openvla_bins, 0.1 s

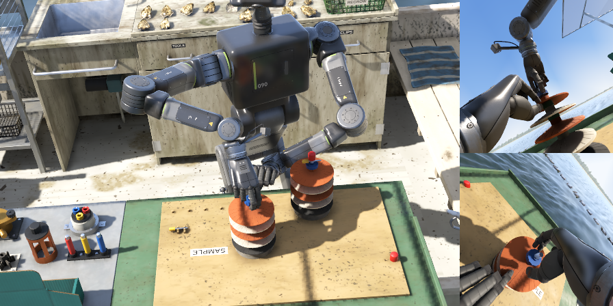R 63 137 1913, 7 77 64, 31 59 -75, 46, tips 15 16 124, 24 77 125, 6 77 125, -10 41 65, -22 40 58. L 80 128 1985, -22 78 -59, 13 62 77, 0, tips 15 -40 124, 16 -53 125, 7 -45 63, -10 -43 56, -22 -42 51. Base. Camera 1538, -8 -77 -64

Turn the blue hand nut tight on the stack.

129 128 128 126 106 110 122 128 128 128 128 128 128 128 128 128 128 127 129 129 128 129 128 128 128 128 128 128 0 128 128 128 128 128 128 128 128 128 128 128 128 128 128 128 128 128 128
